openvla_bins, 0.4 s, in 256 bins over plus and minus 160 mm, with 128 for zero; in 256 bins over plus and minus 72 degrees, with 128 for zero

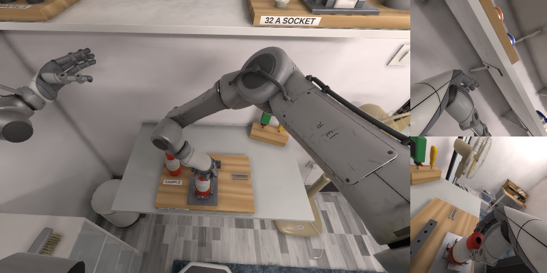R -9 139 709, 0 64 77, 96 22 -18, 35, tips 14 24 134, 26 74 135, 7 76 135, -11 44 69. L -333 -202 526, 94 -31 13, 33 75 -58, 104, tips 9 10 133, 25 -112 135, 7 -113 135, -11 -113 131. Camera 817, 0 -64 -77

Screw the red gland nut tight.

128 128 128 128 152 156 49 128 129 128 128 127 128 128 127 127 128 128 124 128 128 128 128 128 128 255 128 128 128 128 128 128 128 128 128 128 128 128
